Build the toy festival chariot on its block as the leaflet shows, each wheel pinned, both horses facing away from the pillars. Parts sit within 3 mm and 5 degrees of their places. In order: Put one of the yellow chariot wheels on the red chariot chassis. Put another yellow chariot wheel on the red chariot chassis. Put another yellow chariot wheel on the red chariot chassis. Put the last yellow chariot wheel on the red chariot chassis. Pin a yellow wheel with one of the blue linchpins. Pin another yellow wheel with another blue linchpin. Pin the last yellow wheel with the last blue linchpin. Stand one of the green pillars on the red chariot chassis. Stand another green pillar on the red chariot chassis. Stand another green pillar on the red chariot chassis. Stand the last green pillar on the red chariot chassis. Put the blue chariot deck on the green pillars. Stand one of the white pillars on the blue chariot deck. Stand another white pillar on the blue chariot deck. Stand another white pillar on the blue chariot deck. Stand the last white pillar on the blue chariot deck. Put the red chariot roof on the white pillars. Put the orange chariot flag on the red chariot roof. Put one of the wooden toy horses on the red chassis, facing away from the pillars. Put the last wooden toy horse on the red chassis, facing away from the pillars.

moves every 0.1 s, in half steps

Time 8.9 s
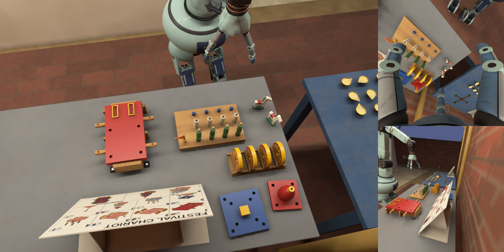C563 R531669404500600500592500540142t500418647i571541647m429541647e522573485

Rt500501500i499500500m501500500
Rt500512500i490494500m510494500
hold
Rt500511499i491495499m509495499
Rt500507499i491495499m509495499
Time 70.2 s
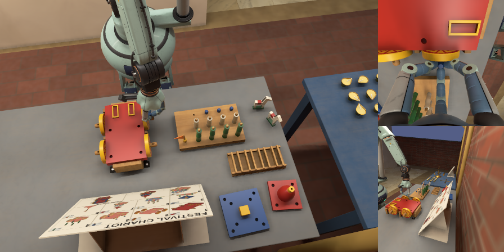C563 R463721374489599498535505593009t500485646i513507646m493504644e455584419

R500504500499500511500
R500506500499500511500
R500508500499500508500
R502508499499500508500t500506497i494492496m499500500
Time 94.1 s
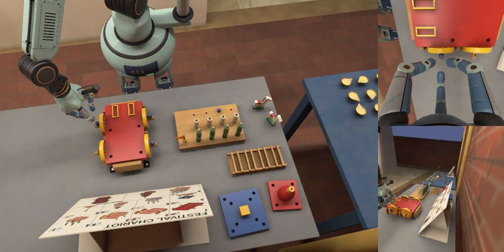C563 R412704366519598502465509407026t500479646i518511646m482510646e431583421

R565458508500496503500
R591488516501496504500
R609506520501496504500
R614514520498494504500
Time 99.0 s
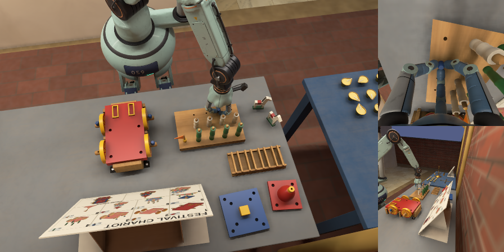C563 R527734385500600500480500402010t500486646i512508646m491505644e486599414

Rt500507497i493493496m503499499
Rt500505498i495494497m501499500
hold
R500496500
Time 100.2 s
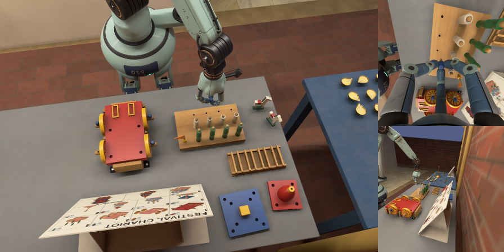C563 R514708380500600500479500402010t500486646i512508646m491505644e468585424

R392470455500504500500i492491495
R392470455500506503500
R391470453500506503500
R391472453500504503500
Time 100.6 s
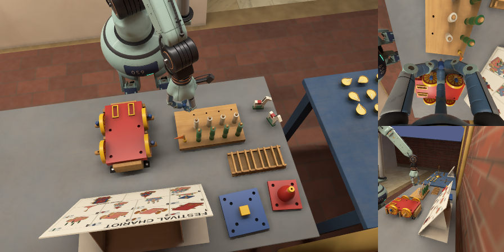C563 R490701370501600500475500403009t500486646i512508646m492505644e457581427

R391472453500504503500
R391470453498506501500
R389470454498506501500
R391470453500504503500
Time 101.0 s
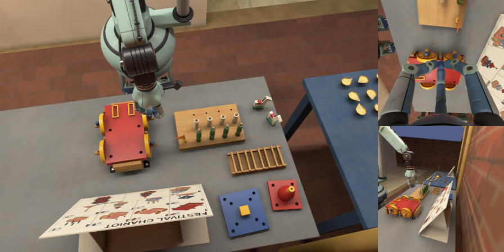C563 R466694360501600499471500404009t500486646i512508646m492505644e450579429

R391470453500504503500
R392472452500506503500
R388470450500506503500i492490494m504498498
R389472452500504503500
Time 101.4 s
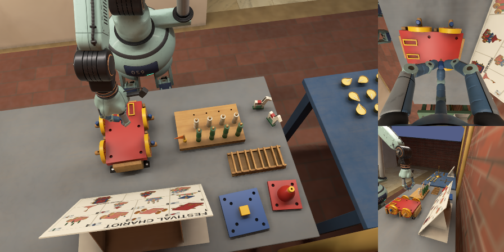C563 R442687350501600500468500405009t500486646i513508646m492505644e444580426

R391474453500504503500
R397480455500506503500
R419506464
R442538474498502501500
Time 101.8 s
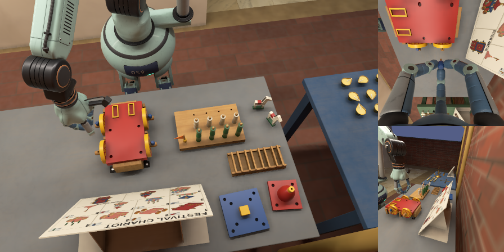C563 R420684341500600500465500406009t500486646i513507646m492505644e438584418

R471576485
R490602493
R499608498
R500598500i492490495m503498499
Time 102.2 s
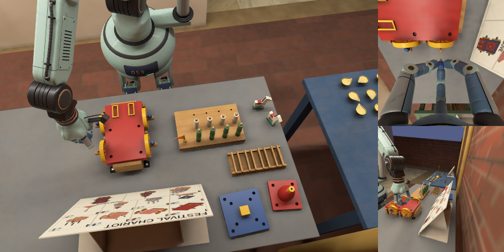C563 R416704339500600500464500407009t500485646i513507646m492505644e435590408

R501572502
R501546502
R501522502
hold
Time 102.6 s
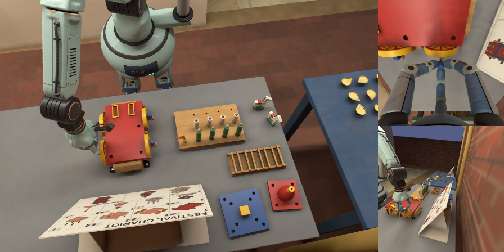C563 R416715339500600499465499407010t500485646i513507646m492505644e434595403

R500500500
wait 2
R500504500
R502510499
R502512499
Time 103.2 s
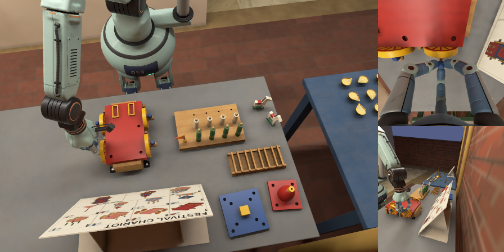C563 R416716339500600499465499407010t500485646i513507646m492505644e434595402

R502510499
R500510500m502497498
R500512500
R500512500502502499500
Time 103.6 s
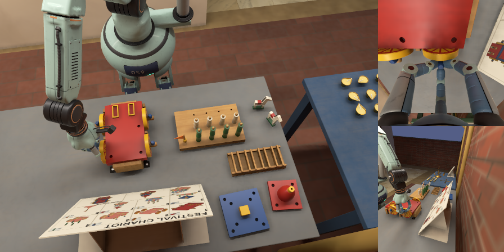C563 R417719339500600499465499407010t500485646i513507646m491504644e433596401

R500510500
R497508500501500494500
R498506501501498492500
R500504500501500489500
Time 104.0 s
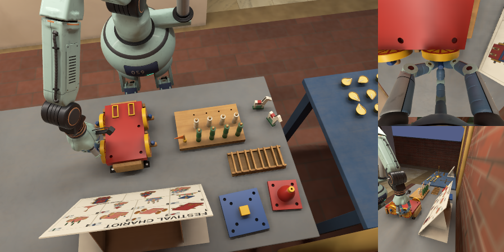C563 R416720339503600500464501407010t500485646i513507646m491504644e432598400

R500504500501500489500
R499504498501500489500
R499504498501500489500
R499506498501500489500i493490494m502499499
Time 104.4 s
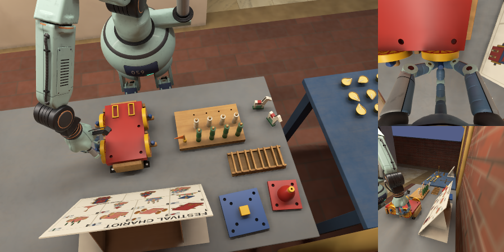C563 R416721339511599501464505407009t500485646i512507646m491504644e429599399

R498506501501500489500
R500506500503500490500
R500508500501500492500t501510496
R500506500501500494500t501509496m502498499
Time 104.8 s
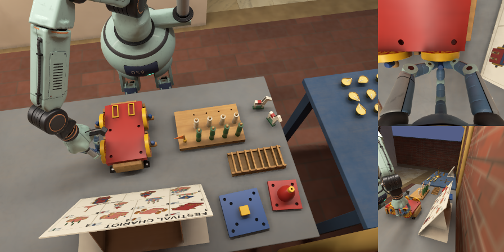C563 R416722339518598503465509407010t500485646i512506646m491504644e427601397

R500504500500500497500
R500500500500500503500
hold
hold
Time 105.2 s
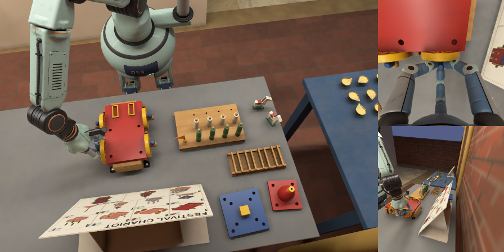C563 R416722339519598502465509407010t500485646i512507646m491504644e427601397

hold
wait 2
Rt500505498i496494497m502499499
Rt500501500i499499500m501500500
R497500500t500498500i502501500m498501500
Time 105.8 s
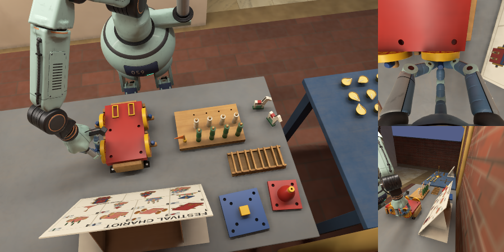C563 R416722339519598502465509407011t500484647i513507646m491504644e427601397

R494500499t500496500i503502500m496502500
Rt500496499i503502499m496502500
R496502498
Ri502501500m497502501
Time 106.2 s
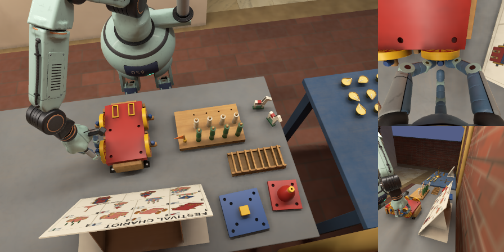C563 R415723338519598503465509407019t500480646i516509645m487506644e426601397

R500500500m496503502
Rt500499501i501501501m496503502
Ri501501501
R500496500t500497501i503502501m496503501
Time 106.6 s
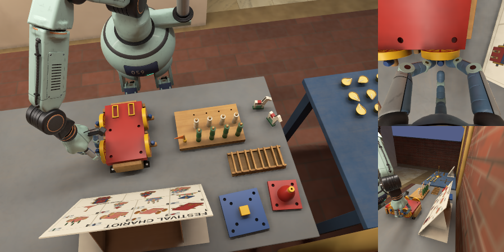C563 R415722339519598502465509407024t500479647i517510646m483509646e427601397

R500480500t500498500
R500458500
R500430500
R503410500
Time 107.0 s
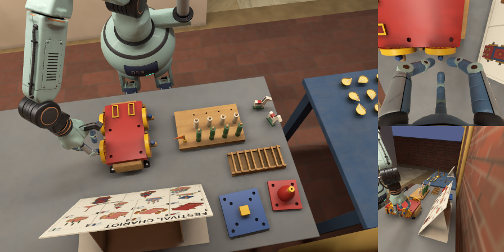C563 R415713338519598502465509407029t500477647i520511647m480511647e428597401

R515410503
R536426507500500503500
R568460513501498504500
R596486517501500504500
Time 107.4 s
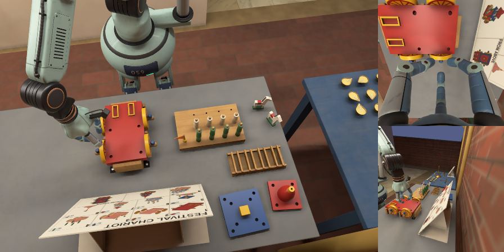C563 R426698341516599502465508407029t500477647i520511647m480511647e434589410

R610504518501500507500
R616510519501500507500
R617512521499500506500
R618512522499500506500
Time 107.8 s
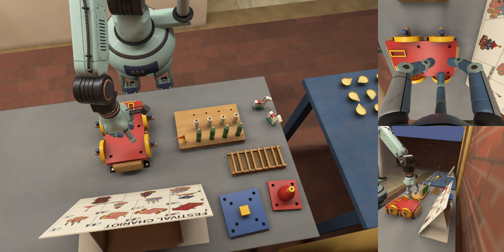C563 R452700345511599502464505407029t500477647i520511647m480511647e444586414

R618512522499500506500
R617512521499500506500
R619512520499500506500
R620512521499500506500
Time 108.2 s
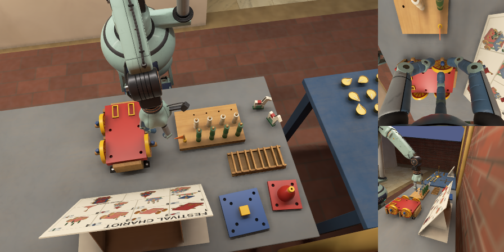C563 R478702349505600501464503407029t500477647i520511647m480511647e454586415

R617512521499500506500
R617512521499500506500
R605512518498500504500
R585514515500500503500
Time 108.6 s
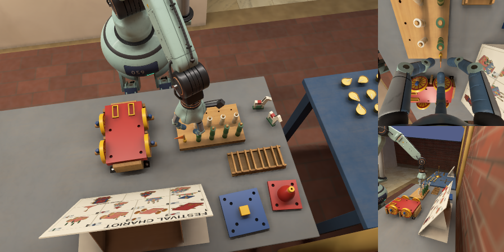C563 R502705354500600500464500407029t500477647i520511647m480511647e465589414

R553520510
R525524503
R507518499
R500506500
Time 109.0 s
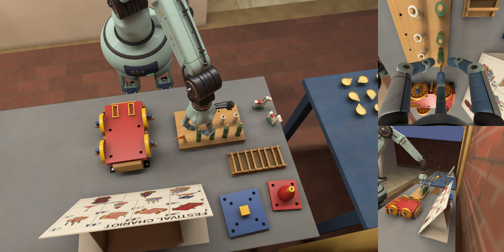C563 R508709355500600500464500407029t500477647i520511647m480511647e469592411

hold
hold
R499514498
R497528500
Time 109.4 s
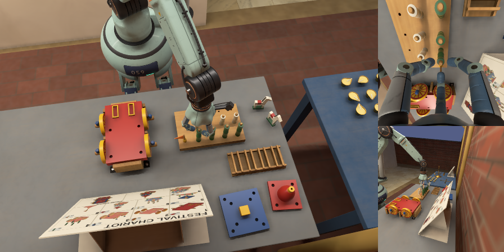C563 R507711355500600500464500407029t500477647i520511647m480511647e469593411

R497536500
R500536500
R500530500
R500522500
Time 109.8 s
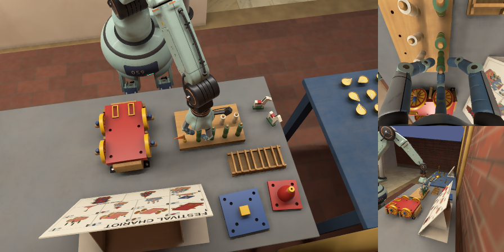C563 R507718355500600500464500407029t500477647i520511647m480511647e471596408

hold
hold
R500500500t500505500i495497500m505497500
hold
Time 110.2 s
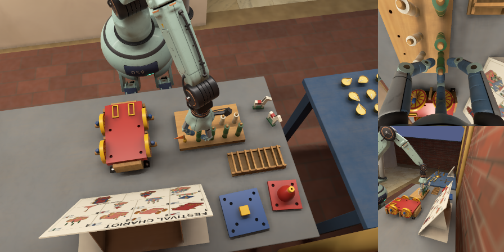C563 R507719355500600500464500407025t500480647i518510647m482510647e471596407

Rt500505500
Rt500505500i495497500m505497500
Rt500505500i495497500m505497500
Rt500505500i495497500m505497500
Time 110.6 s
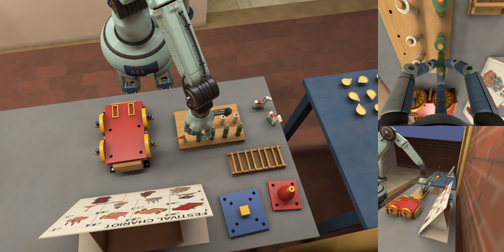C563 R507719355500600500464500407015t500484647i514508648m486508648e471596407

Rt500504498i495497497m506497497
Rt500511494i486492491m515492491
Rt500518490i478487484m523487484
Rt500519489i476487483m524486483
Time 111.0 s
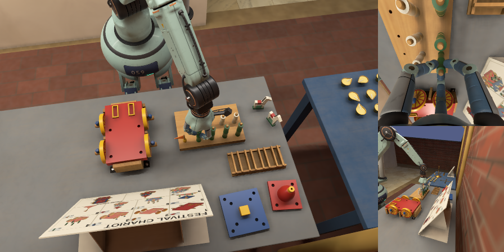C563 R507719355500600500464500407012t500486646i513507646m488507647e471596407

hold
hold
R500482500
R500458500
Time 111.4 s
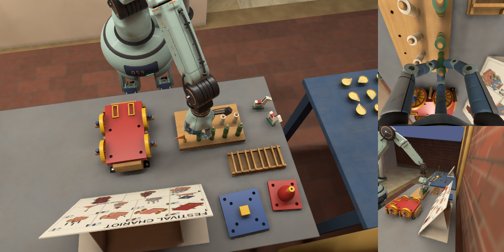C563 R507718355500600500464500407012t500486646i513507646m488507647e471596408

R496432501
R490414503
R466416506
R437434510
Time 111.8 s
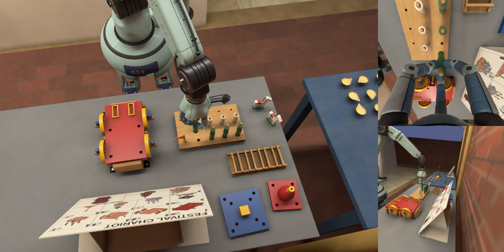C563 R504701355500600500464500407012t500486646i513507646m488507647e465588416

R410452514
R392468518
R386474520500500503500
R386476520
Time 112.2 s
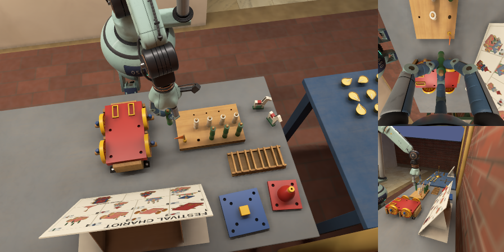C563 R479692359500600499464500407012t500486646i512507646m488507647e454581426

R386476520
R389478520
R404496516
R424518513
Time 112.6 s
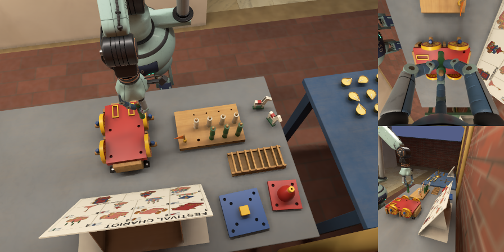C563 R458689363500600499464500407012t500486646i512507646m488507647e447577435

R454548505
R478568502
R493562501
R498540501
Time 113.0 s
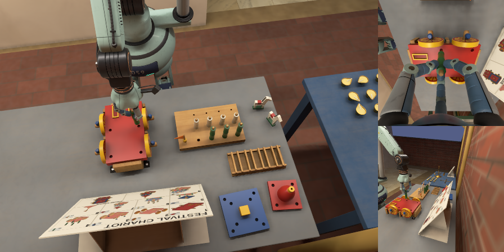C563 R451702364499600500464500407012t500486646i512507646m488507647e447579428

R501522502
hold
R500500500
hold
R500500500
R502504499
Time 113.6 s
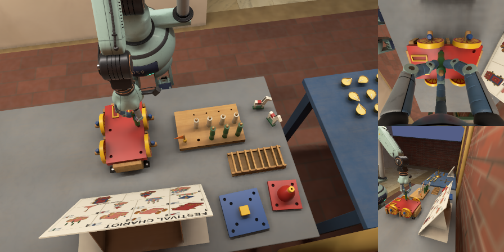C563 R451704364499600500464499407012t500486646i512507646m488507647e447580427

R503508498500500503500
R504510499
R503510500
R500510500
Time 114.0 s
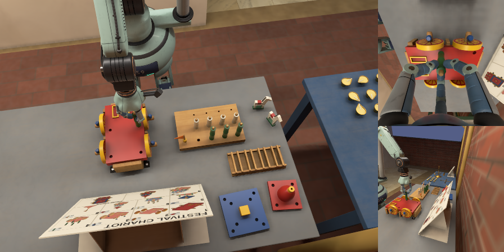C563 R452705364498600500464499407012t500486646i512507646m488507647e447580425

R499510498
R500510500
R500510500
hold
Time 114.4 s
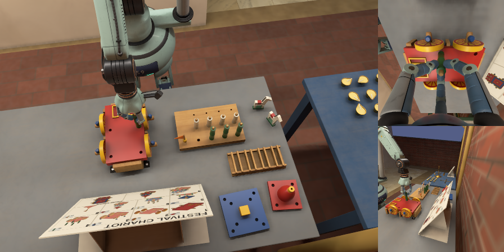C563 R452708364498600500464499407012t500486646i512507646m488507646e448581423

hold
R500500500
hold
Ri477488485m524486483
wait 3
Rt500509496i487494494m513493493
Rt500499500i499500500m501500500
Rt500498500i502501500m498501500
Rt500496500i503502500m497502500
Rt500493499i506503499m494503499
